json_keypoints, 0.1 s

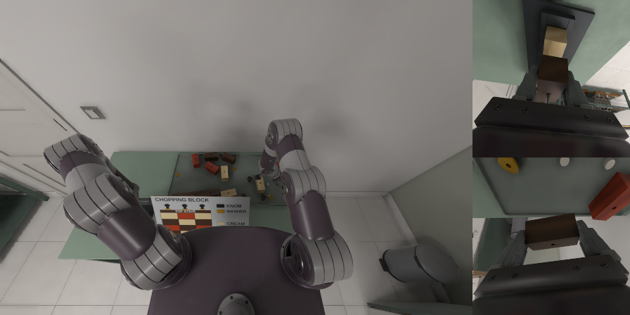R 459 -252 108, 12 -52 -85, 97 25 -1, 85. L 283 509 135, 0 44 -90, -100 0 1, 44. Base. Head 0 54. Camera 16 3 941, 58 0 -81, 0 -100 0
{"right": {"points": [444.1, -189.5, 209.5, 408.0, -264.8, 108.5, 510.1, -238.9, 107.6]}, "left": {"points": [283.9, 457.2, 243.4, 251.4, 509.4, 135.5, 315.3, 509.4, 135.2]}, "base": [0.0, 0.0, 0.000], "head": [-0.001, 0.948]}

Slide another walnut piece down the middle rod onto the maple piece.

{"right": {"points": [444.1, -189.2, 209.5, 412.9, -263.6, 108.7, 505.3, -240.0, 107.8]}, "left": {"points": [284.0, 457.1, 219.4, 256.3, 509.2, 111.5, 310.3, 509.2, 111.1]}, "base": [0.0, -0.2, 0.000], "head": [0.001, 0.949]}
